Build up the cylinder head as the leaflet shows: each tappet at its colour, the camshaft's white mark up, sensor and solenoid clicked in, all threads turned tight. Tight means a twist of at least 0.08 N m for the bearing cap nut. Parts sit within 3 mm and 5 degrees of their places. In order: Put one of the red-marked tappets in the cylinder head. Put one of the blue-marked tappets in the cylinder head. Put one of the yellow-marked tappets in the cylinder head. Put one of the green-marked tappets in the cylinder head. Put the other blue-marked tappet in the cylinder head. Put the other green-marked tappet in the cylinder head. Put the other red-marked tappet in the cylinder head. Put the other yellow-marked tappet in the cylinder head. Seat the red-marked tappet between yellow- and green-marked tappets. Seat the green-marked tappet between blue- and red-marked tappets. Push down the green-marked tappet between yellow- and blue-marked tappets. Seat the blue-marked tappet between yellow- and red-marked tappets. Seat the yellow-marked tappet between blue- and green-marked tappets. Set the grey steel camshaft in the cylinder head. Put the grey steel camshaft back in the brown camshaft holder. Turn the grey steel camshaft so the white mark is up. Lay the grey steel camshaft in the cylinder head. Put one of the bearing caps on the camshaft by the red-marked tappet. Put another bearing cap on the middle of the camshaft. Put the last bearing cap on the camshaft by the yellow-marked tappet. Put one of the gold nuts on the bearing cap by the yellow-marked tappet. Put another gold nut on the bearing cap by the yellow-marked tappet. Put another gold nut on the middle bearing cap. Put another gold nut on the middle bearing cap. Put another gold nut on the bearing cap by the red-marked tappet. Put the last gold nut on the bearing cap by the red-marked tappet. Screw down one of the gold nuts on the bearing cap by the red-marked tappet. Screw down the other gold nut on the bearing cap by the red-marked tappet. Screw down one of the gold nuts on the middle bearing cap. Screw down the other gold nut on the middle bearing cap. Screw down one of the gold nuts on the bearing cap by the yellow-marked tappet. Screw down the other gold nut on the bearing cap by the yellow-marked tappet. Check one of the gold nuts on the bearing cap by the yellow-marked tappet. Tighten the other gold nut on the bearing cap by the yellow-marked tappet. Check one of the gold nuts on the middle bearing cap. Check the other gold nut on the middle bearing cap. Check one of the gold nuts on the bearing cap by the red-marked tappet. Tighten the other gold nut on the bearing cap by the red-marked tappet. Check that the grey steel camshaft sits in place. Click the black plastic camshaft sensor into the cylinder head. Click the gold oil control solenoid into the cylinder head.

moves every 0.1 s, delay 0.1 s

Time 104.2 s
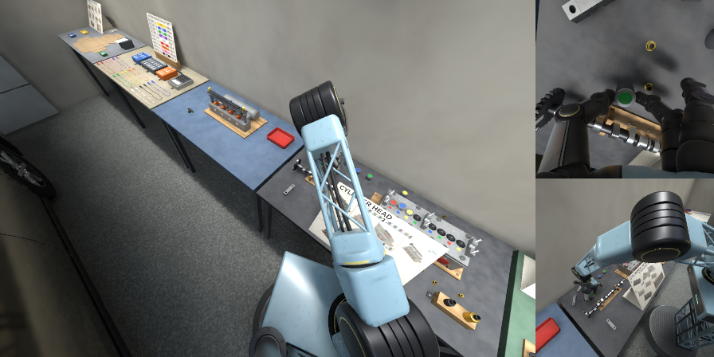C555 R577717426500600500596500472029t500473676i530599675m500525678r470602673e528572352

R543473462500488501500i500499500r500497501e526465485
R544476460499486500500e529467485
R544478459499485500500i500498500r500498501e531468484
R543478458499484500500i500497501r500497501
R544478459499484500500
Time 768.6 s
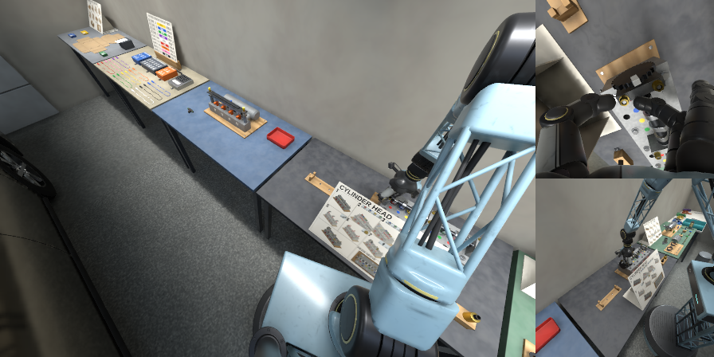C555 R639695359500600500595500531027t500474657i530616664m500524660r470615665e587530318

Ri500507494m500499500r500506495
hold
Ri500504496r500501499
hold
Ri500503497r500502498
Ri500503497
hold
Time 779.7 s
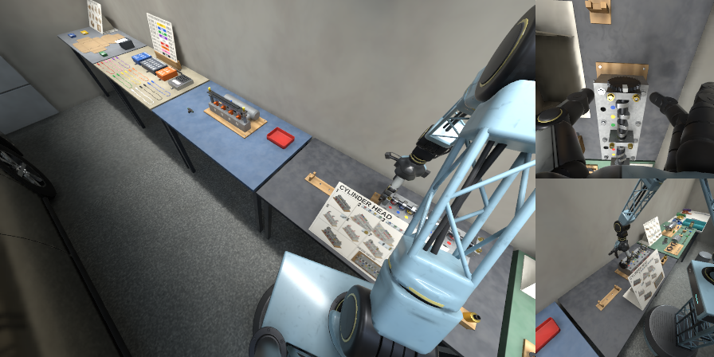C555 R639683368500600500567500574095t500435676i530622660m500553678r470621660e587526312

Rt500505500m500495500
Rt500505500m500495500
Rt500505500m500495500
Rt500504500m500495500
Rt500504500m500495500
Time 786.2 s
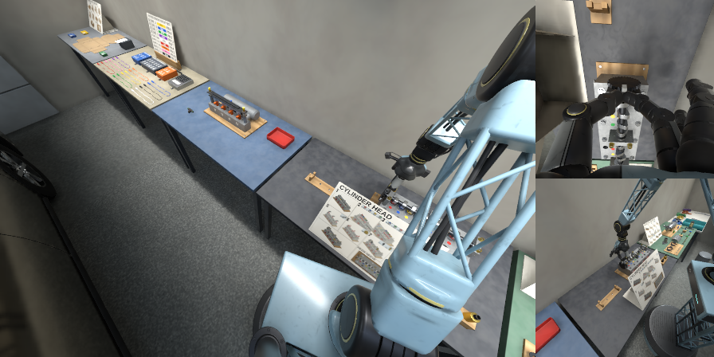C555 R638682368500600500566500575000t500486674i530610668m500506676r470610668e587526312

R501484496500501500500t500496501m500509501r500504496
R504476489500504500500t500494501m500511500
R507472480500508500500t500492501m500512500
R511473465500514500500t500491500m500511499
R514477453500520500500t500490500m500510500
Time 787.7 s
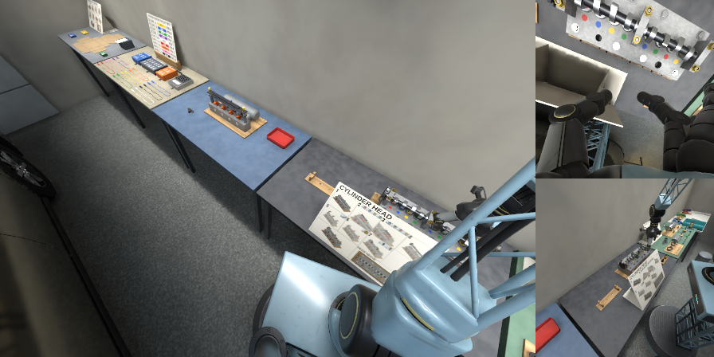C555 R658665306500600501590500456042t500466676i530624657m500532678r470624657e584510285

R517511445499536500500
R518515446500534500500
R518522447499531500500
R517529449499527500500e536518510
R514537456499521499500e543522508
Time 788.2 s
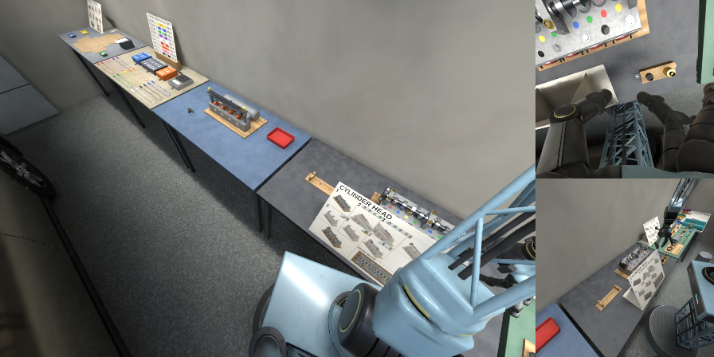C555 R668673277499600501543501410042t500466676i530624657m500531678r470624657e595514286

R512543463499516499500e548524503
R509544472500511499500e547525499
R506543482500506499500e542524496
R503537490499503499500e534520494
R501531495e527517494
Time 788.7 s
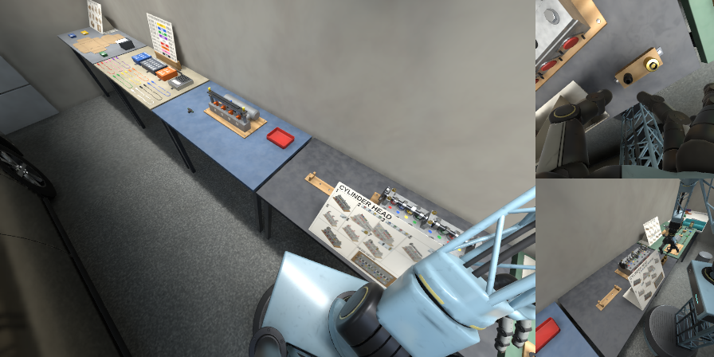C555 R674695259499600500516501401042t500466676i530624657m500531678r470624657e620527288

R500523499500500499500e519512495
R500515500
R500508500
hold
hold
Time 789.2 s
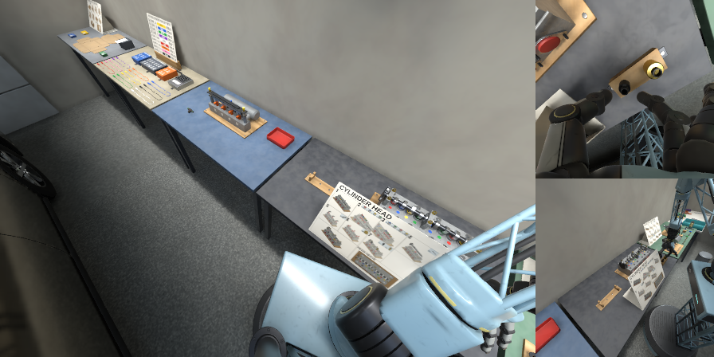C555 R674707257500600500515500401042t500466676i530624657m500531678r470624657e630534286

hold
hold
hold
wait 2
R499504500500495500500
R498509500500490500500
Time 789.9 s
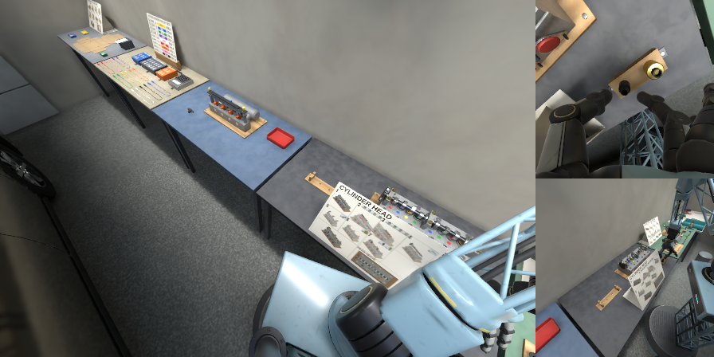C555 R674707257500600500516500401042t500466676i530624657m500531678r470624657e630534285

R498513499500489500500
R499514499500490500500
R499516500500493500500
R500516500
R500513500
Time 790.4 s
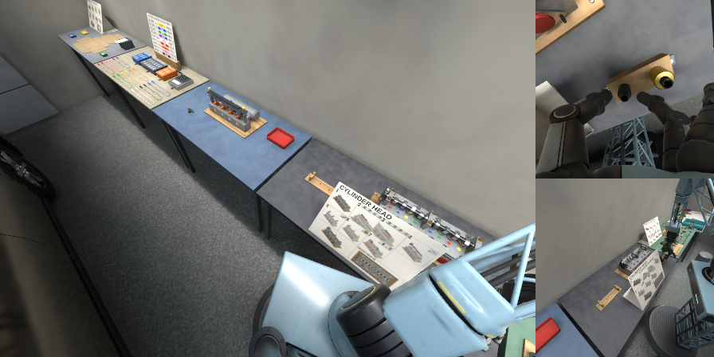C555 R673715257500600500532500405042t500466676i530624657m500531678r470624657e636537281

R499508500
R500504500
R500501500
hold
Rt500501500m500498500
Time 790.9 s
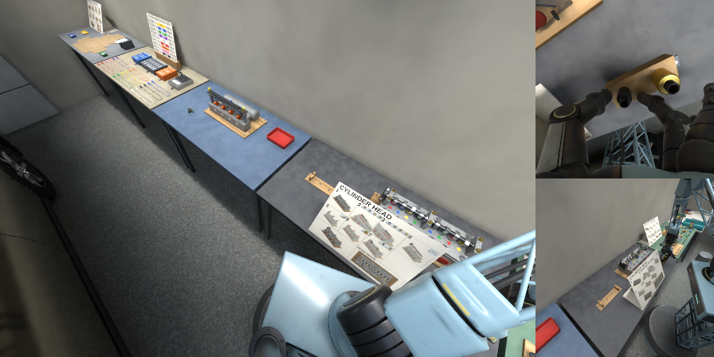C555 R673718257500600500532500405042t500466676i530624657m500531678r470624657e640540279

Rt500505500m500494500
Rt500508500m500491500
Rt500511500m500489500
Rt500512500m500493500
Rt500505500m500494500
Rt500504498i500500501m500490496r500499501
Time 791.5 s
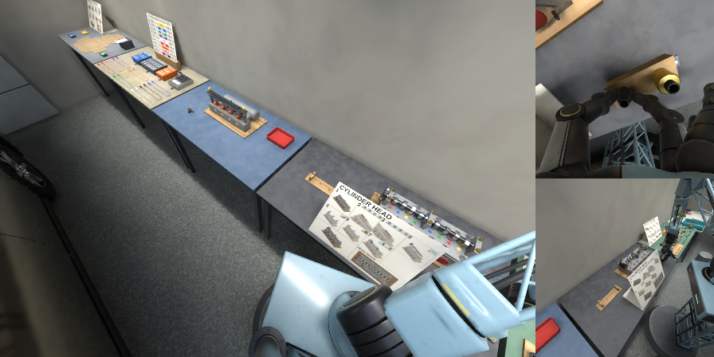C555 R673718257500600500532500405022t500476676i530624657m500521679r470624657e640539278

Rt500514494i500497503m500473488r500496504
Rt500525488i500493506m500460478r500493506
Rt500528486i500493506m500457475r500492506
Rt500529486i500492506m500457475r500492506
Rt500528487i500492506m500456475r500492506
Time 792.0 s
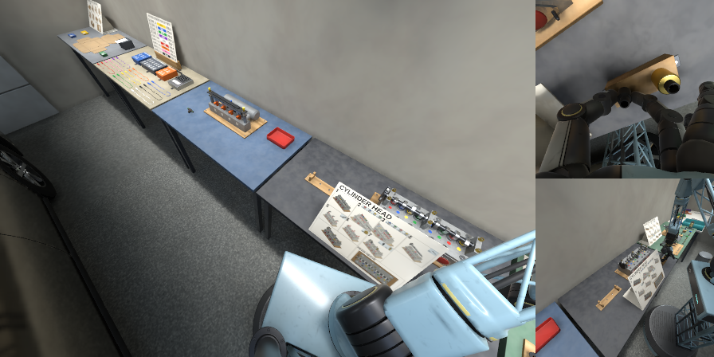C555 R673718257500600500532500405018t500478675i530619662m500519678r470618662e640539278

Ri500492506r500492505
Ri500492505r500492505
Ri500492505r500492505
R500499500i500492505r500492505
R500497500i500492505r500492505
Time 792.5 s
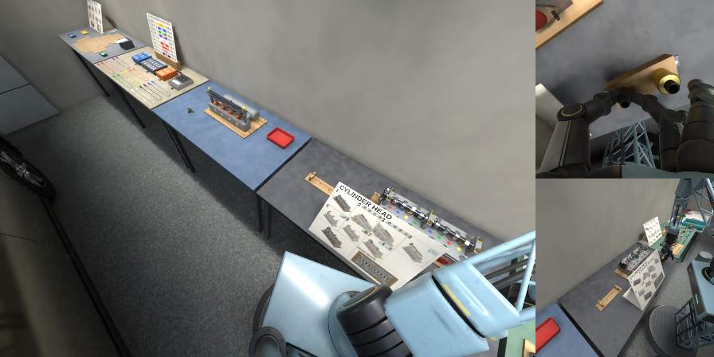C555 R673718257500600500532500405018t500478675i530607670m500519678r470606670e640539278

R500494500i500493504r500492504
R500490500
R499487500
R499483500
R500480501
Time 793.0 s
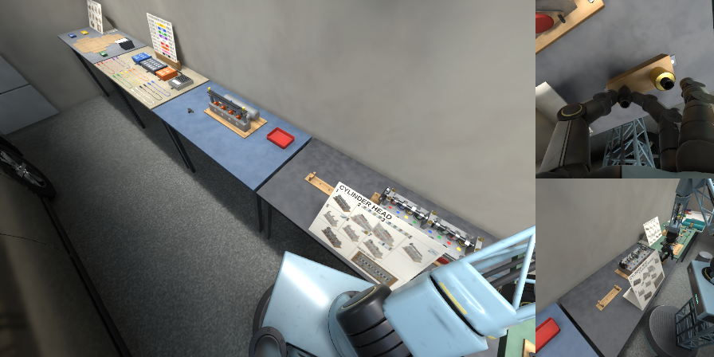C555 R673714257500600500532500405018t500478675i530598675m500519678r470596676e636537280

R499478504
R497477509
R494474520
R492471530
R489467538e459478510
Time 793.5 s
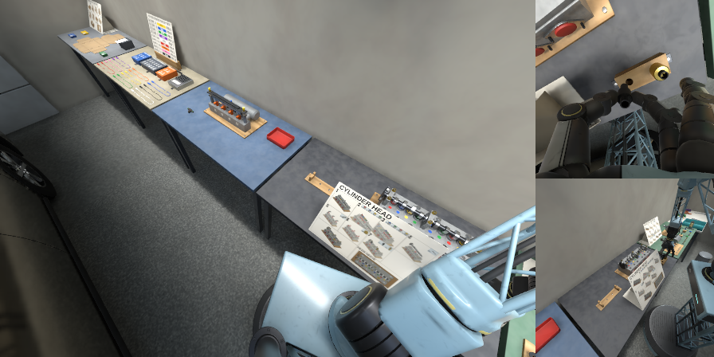C555 R672701262500600500532500405018t500478675i530598675m500519678r470596676e624529286

R488464543e458473495
R488462543e460473486
R488461544e464475482
R488461545e466478482
R488462545e466483489
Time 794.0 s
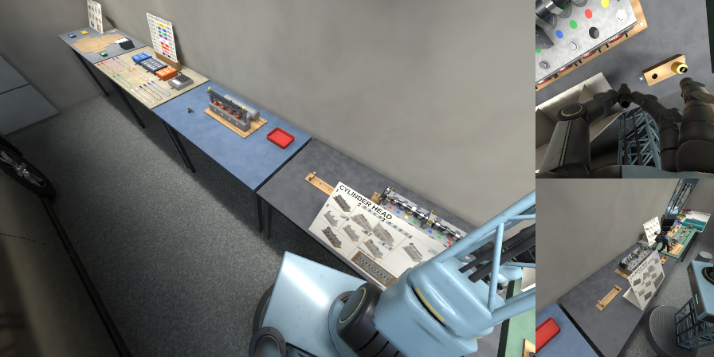C555 R666682284501600500532499405018t500478675i530598675m500519678r470596676e602515283

R488463546
R487465547
R487469550
R486476552
R485493553
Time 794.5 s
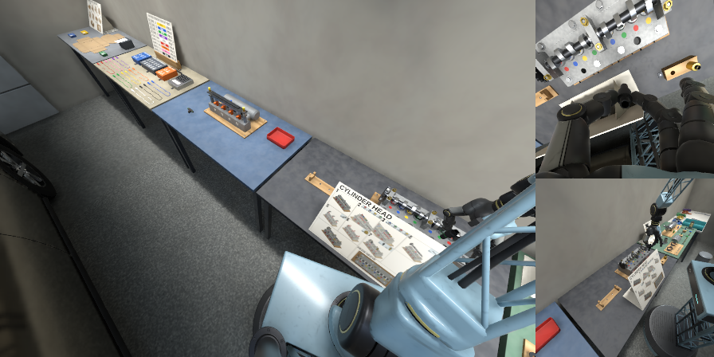C555 R659662309501600499532499405018t500478675i530598675m500519678r470596676e584508280

R486511551501500501500
R490531541
R493544528
R496548516
R498544508
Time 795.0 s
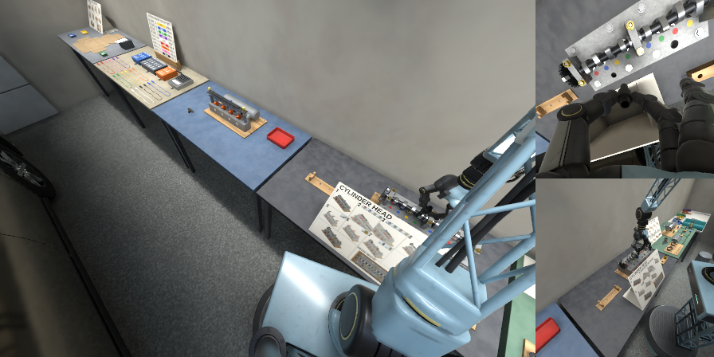C555 R652671333500600499531499405018t500478675i530598675m500519678r470596676e585515295

R499537503
R500529501
R500521500
R500515499
R500507499
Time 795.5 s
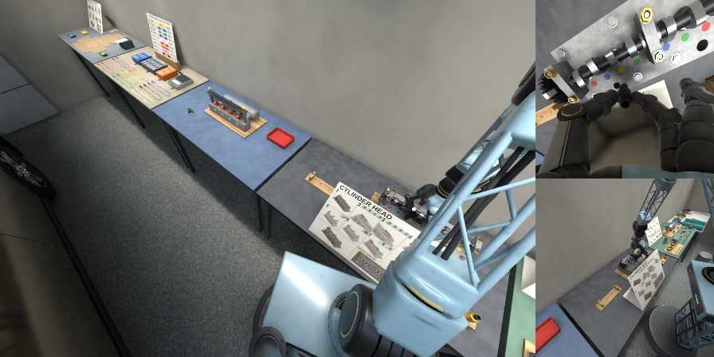C555 R652689335500600500532500405018t500478675i530598675m500519678r470596676e594524306

R500502499
hold
R500500500
hold
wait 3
R496501504499500500500
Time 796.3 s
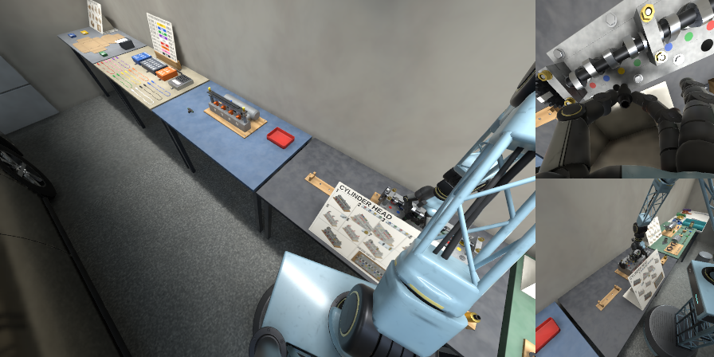C555 R652691335500600500531500405018t500478675i530598675m500519678r470596676e595525307

R492501508498500500500
R491502510497500500500
R492502509497500500500
R495503505
R498503501
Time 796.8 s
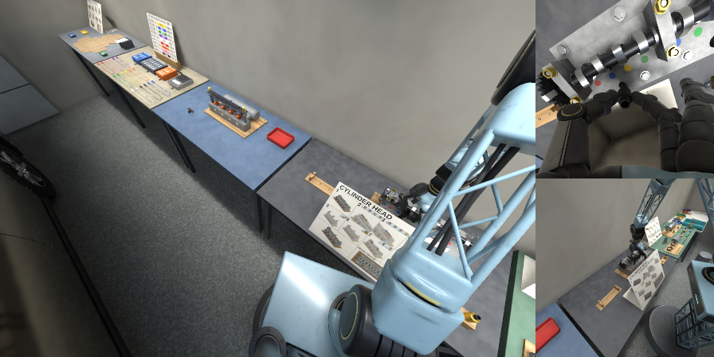C555 R648692339500600497531497405018t500478675i530598675m500519678r470596676e591526311

R500504500
R500504500
R500505500
R500504500
R500504500
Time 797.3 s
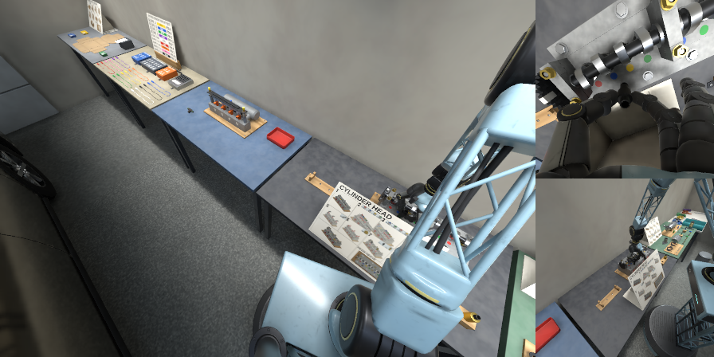C555 R648694339500600496531496405018t500478675i530598675m500519678r470596676e592528313

R500504500
hold
hold
hold
R500504500
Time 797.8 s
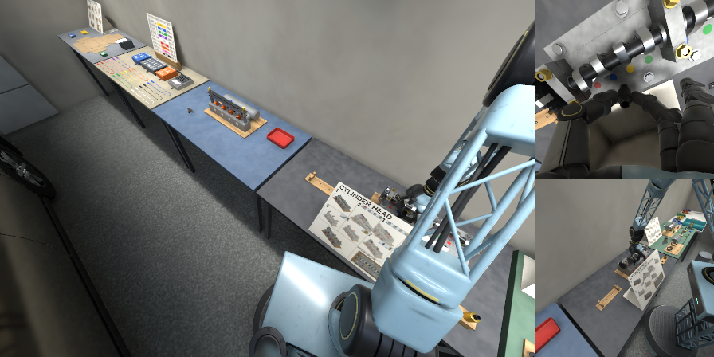C555 R648696339500600496531496405018t500478675i530598675m500519678r470596676e592529313

R500508500
R500510500
R500509500
R500508500
R500507500
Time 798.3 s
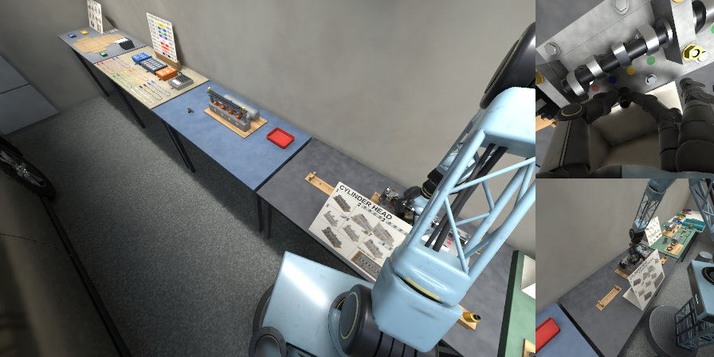C555 R648700339500600496532496405018t500478675i530598675m500519678r470596676e594531315

R500506500
R500506500
R500506500
R500507500
R500508500
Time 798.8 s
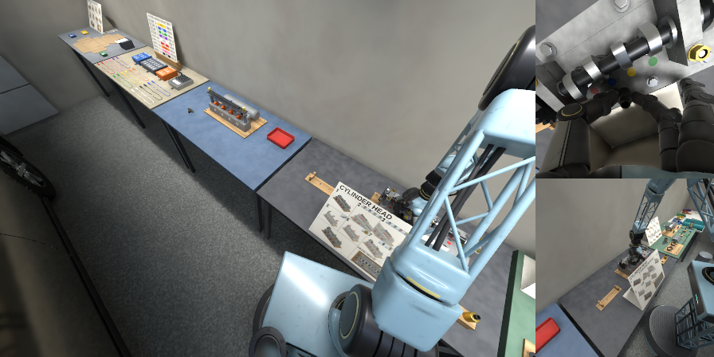C555 R648702340500600496531497405018t500479675i530598675m500520678r470596676e596532317

R501509500
hold
hold
R501505500
R501502500
R501500500
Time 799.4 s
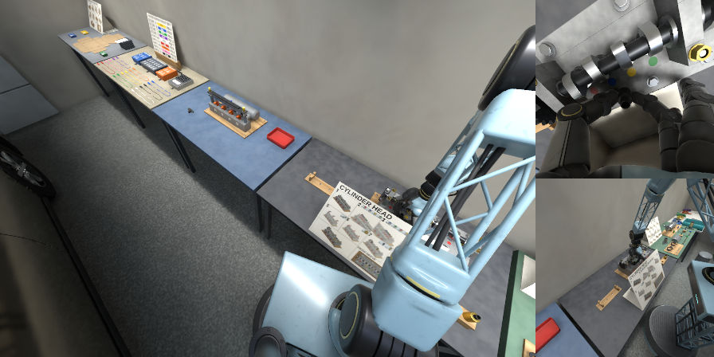C555 R648702339500600496531497405018t500479674i530598675m500520678r470596676e596532317

R501498500
R501497500
R501496500
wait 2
R501498501
R501500501t500521491m500466483r500499500
Rt500507498m500487496
Rt500499500m500500501r500501500
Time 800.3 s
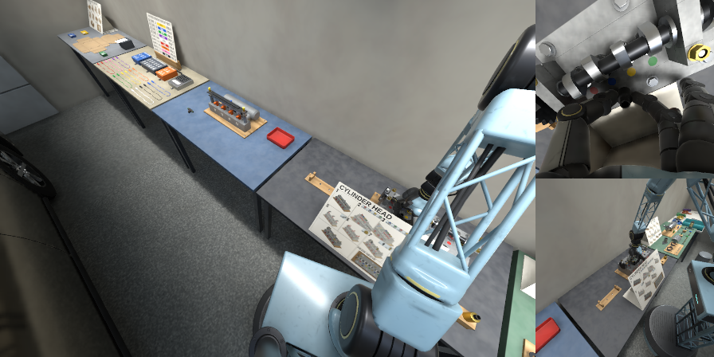C555 R648702339500600496531497405018t500478675i530598675m500520678r470595676e596532316

Rm500500499r500501500
Rt500499499m500500499
Rm500500499
Rt500497500m500501500
Rt500492501i500509495m500507500r500509495
Rt500491501i500515491m500509500r500517490
Rt500495501i500516490m500506500r500519489
Ri500514490m500502500r500518488
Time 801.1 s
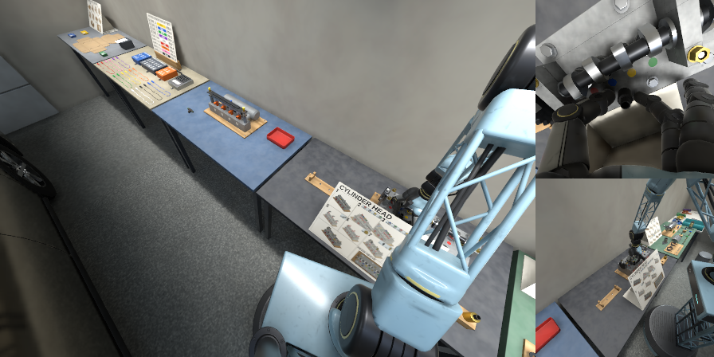C555 R648702340500600496531497405034t500470675i530606671m500528678r470604672e596532316

Ri500512491r500512491
Ri500509493r500507494
hold
Ri500502498r500502498
Ri500502498
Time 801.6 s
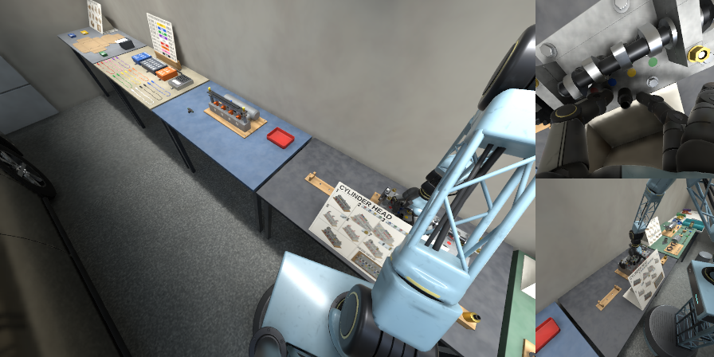C555 R648702340500600496531497405039t500468676i530623659m500530678r470624658e596532316

hold
R500499500r500503497
R500492499
R500483499t500498500m500501500e494489489
R500471498t500495500m500504500
R501462497i500503497
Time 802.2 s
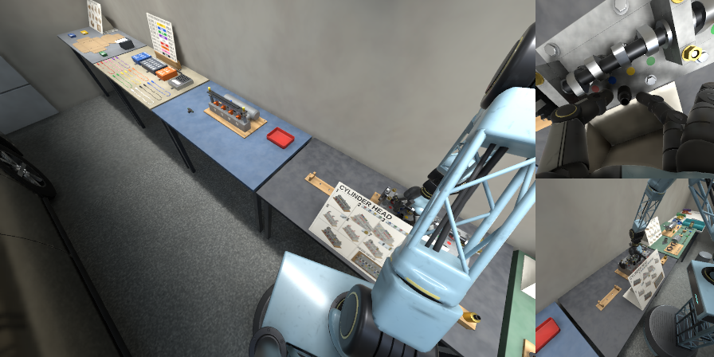C555 R648698339500600496531497405039t500468676i530622659m500530678r470622659e594530314

R501452496
R503445493
R505441486
R508443480i500504496
R513451470
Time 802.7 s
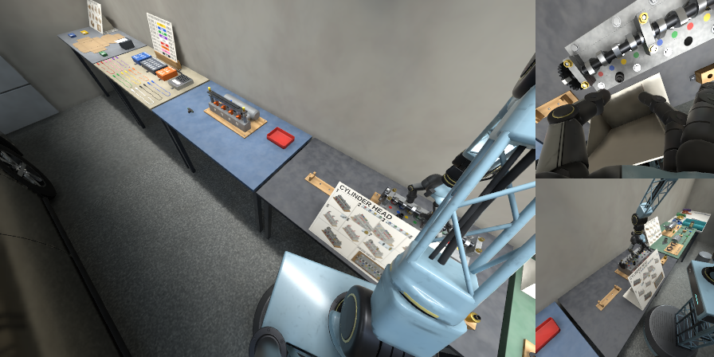C555 R649672336500600497531497405047t500464676i530622660m500534678r470622659e583516299

R517461460
R521478450500500501500
R524495445
R524512445500500500500
R523522447
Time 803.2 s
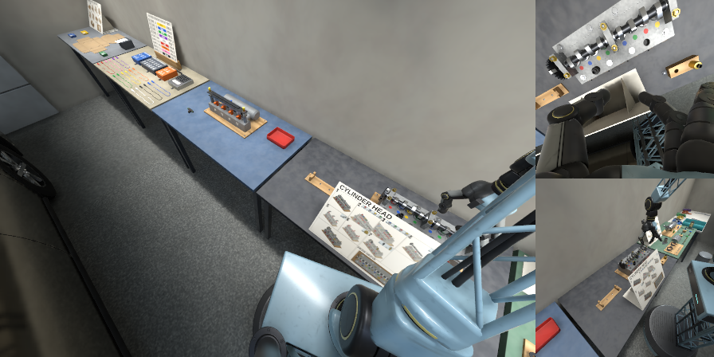C555 R659655313500600498532498405047t500463676i530622659m500534678r470622659e581508281

R521528449500500500500
R520532451
R520533453500500499500
R519533454501500499500
R518532455
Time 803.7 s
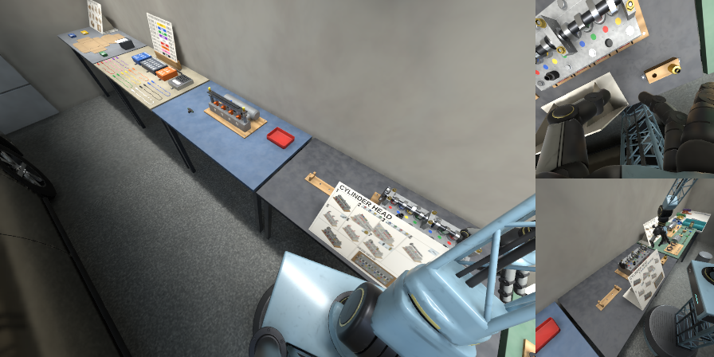C555 R670670286499600499532499405047t500463676i530622659m500534678r470622659e597512280

R519532456
R519532457
R518532456
R516530458
R515527462
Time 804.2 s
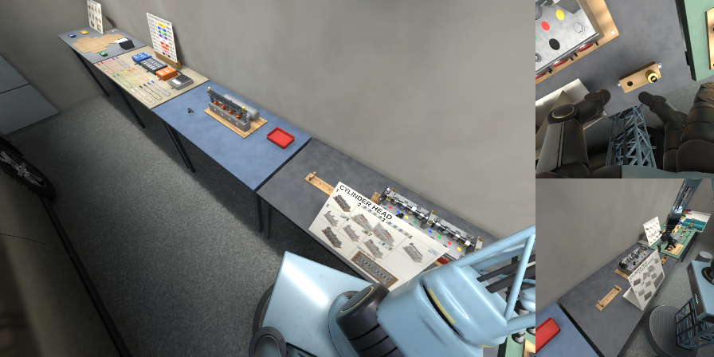C555 R681688262499600500532500405047t500463676i530622659m500534678r470622659e619522274

R513524469
R510521476
R506518484
R503514492
R501509497
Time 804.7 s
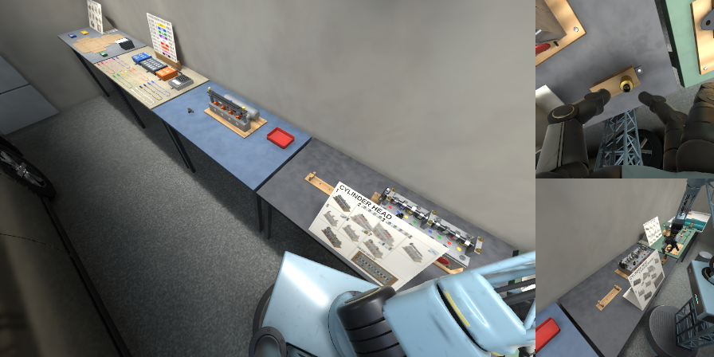C555 R687701247499600500532500405047t500463676i530622659m500534678r470622659e634530266

R501504499
hold
hold
hold
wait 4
R498508500
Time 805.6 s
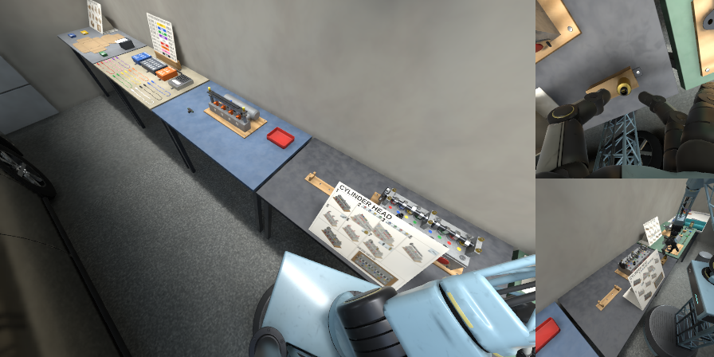C555 R687704246500600500532500405047t500463676i530622659m500534678r470622659e637532265

R496517500
R497525500
R500526499
R500520500
R500510500
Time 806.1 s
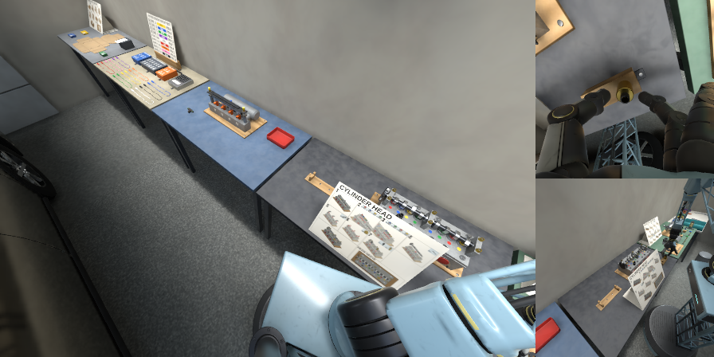C555 R686713246499600499532500405047t500463676i530622659m500534678r470622659e643538263

R499503500
hold
R500500500
Rt500502500i500503497m500498500r500502498
Rt500505500m500494500
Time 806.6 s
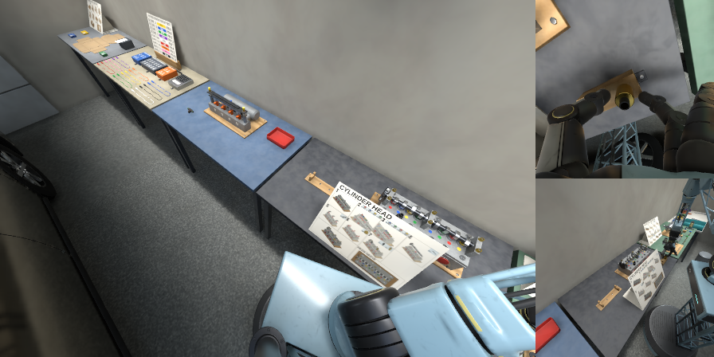C555 R686716246500600500532500405047t500463676i530622659m500534678r470622659e645540262

Rt500509500m500491500
Rt500511500i500503497m500489500r500503497
Rt500512500m500489500
Rt500505500m500494500
Rt500505498i500503497m500490496r500503497
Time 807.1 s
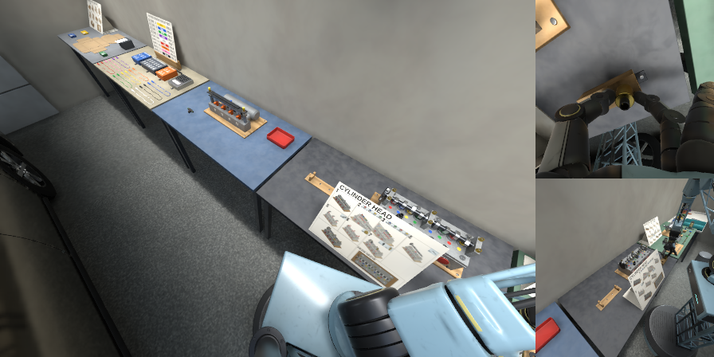C555 R686716246500600500532500405028t500474677i530621660m500524679r470621660e645540262

Rt500516493i500500499m500473488r500500499
Rt500526488i500497503m500460479r500497503
Rt500528487i500494505m500458477r500494505
Rt500528487i500494504m500457476r500494504
Ri500493505m500456476r500493505
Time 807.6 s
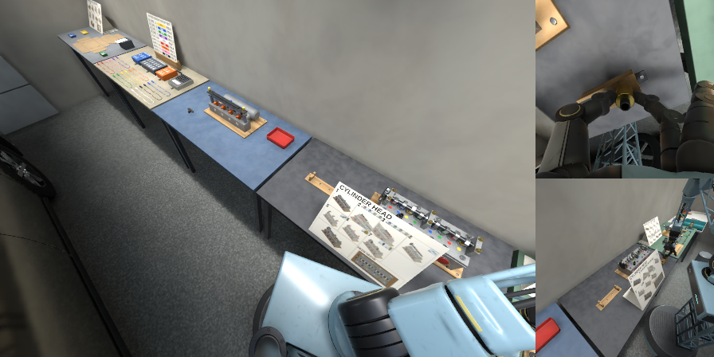C555 R686716246500600500532500405024t500475675i530615665m500523678r470615665e645540262

Ri500495504r500495504
Ri500493504r500493504
R500496500i500497502r500497502
R500493500
R499490500
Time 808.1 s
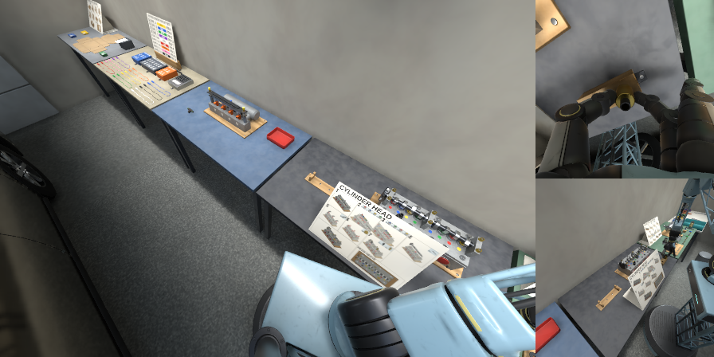C555 R686715246500600500532500405024t500475675i530603673m500523678r470603673e645539262

R499487500
R500483500
R500479502
R500479507
R501480515
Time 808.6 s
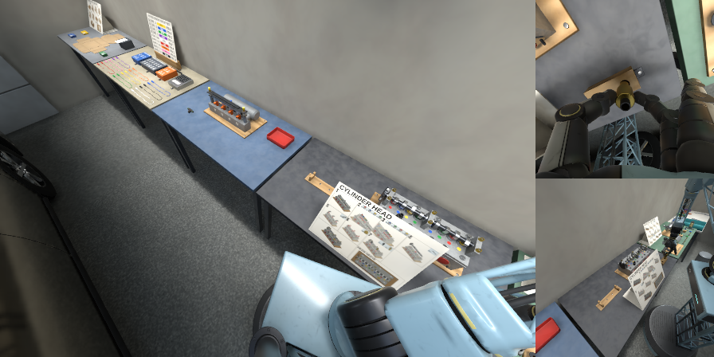C555 R686707246500600500532500405024t500475675i530605672m500523678r470605672e639534264

R502481528
R502482542500500500500
R502483552
R502483558
R503482559
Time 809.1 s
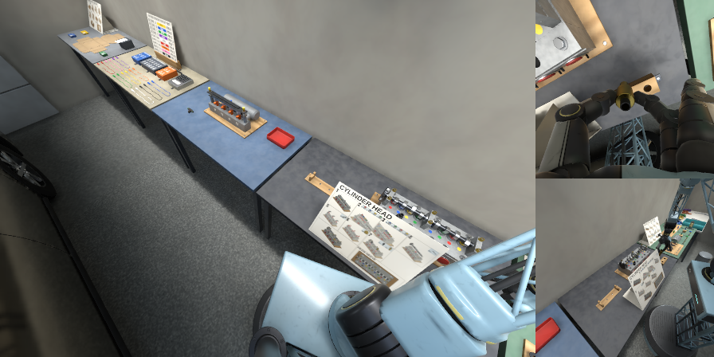C555 R687697266500600500532500405024t500475675i530605672m500523678r470605672e629529277

R503482557
R502483552
R502486545501500500500
R502491538
R502495530
